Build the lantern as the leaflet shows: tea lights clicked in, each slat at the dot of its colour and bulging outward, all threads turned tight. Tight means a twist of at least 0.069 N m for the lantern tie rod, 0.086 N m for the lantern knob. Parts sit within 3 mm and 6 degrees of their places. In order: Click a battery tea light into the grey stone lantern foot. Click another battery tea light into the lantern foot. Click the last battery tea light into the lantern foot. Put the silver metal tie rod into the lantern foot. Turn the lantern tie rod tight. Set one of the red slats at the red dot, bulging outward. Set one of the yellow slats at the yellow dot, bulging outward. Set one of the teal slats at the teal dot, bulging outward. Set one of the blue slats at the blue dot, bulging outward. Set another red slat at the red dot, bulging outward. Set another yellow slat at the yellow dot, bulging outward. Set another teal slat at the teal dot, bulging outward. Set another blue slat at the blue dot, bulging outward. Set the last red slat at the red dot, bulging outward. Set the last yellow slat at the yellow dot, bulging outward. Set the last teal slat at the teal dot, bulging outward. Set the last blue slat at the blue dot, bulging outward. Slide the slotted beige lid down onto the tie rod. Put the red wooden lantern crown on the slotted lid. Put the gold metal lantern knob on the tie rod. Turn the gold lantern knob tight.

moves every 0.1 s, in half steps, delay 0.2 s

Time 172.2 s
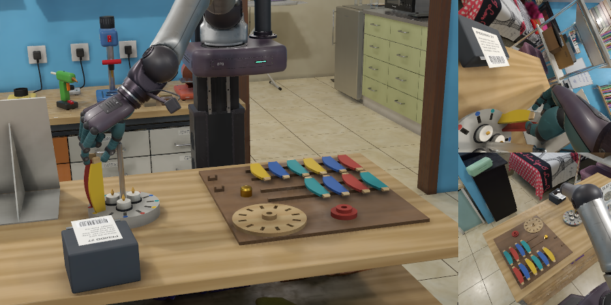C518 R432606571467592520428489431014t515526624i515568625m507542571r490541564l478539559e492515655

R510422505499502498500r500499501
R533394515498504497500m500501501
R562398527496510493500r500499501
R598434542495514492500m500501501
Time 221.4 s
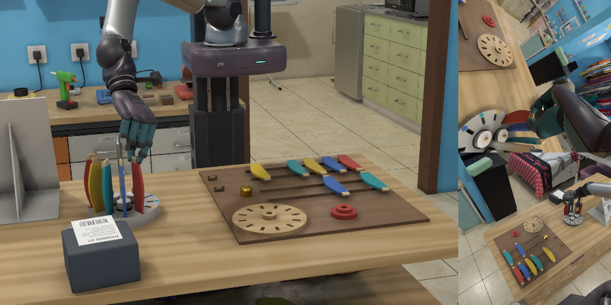C518 R453605570483596477567494426005t515532624i516559626m507544565r490542558l478541552e440515679

Rt500493500i499508500m500500501r500500501l500500501
Rt500493500i499509499m500499505r500498503l500499504
Rt500498500r500497504l500499503
Ri500502500m500501504l500500503
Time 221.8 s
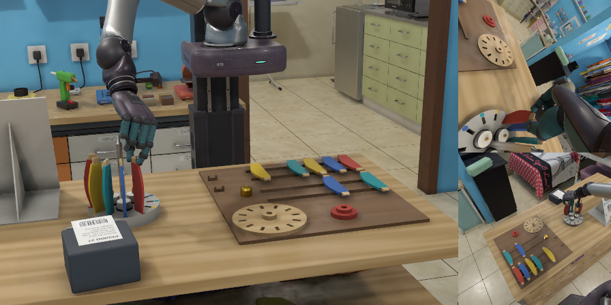C518 R453606570483596477567494426013t515527624i515565626m507544566r490541559l478541553e440516679

Rt500502500i500499500m500501503r500500502l500500502
Rm500500502r500500502
R501496502m499500502l500500502
R501494502i500499500m499500502r500500502
R504486507500504500500r500501503l501499502
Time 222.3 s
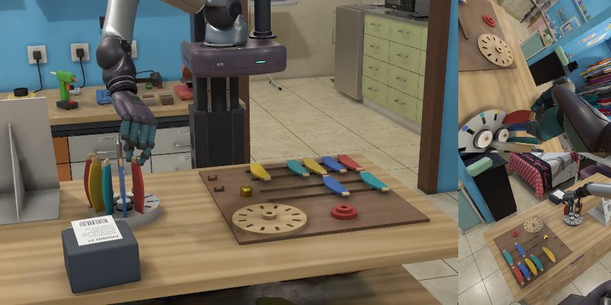C518 R453606570483596477567494426015t515526624i515568625m507544572r490539563l478540557e440516679

R516470518503512501500m500500502
R531460535506524501500
R555470557512544500500
R572492577516562499500
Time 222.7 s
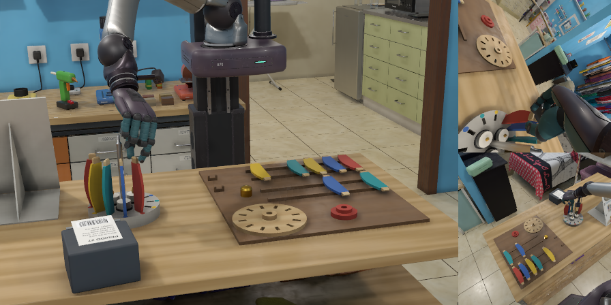C518 R454603572482596478565495424015t515526624i515568625m506544574r490540566l479539559e441514679

R581512591521574499500
R579518595522580498500
R574520595521582496500
R573520593520582494500e728454479
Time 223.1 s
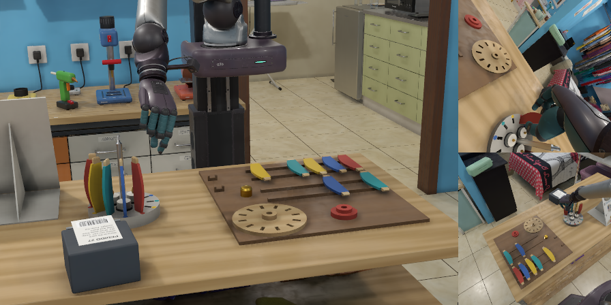C518 R465603584478597494538503407015t515526624i515568625m506544574r490540566l479539559e459494678

R574520595518582491500e716478489
R574522595515580490500e700494502
R575524597508580490500
R576528598502578492500
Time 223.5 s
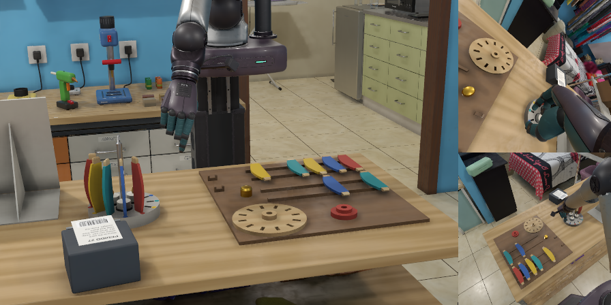C518 R477607600484598514495513401015t515526624i515568625m506544574r490540566l479539559e494484674

R577528600495576492500
R578530602490576495500
R578530602485574498500
R580530604482574502500
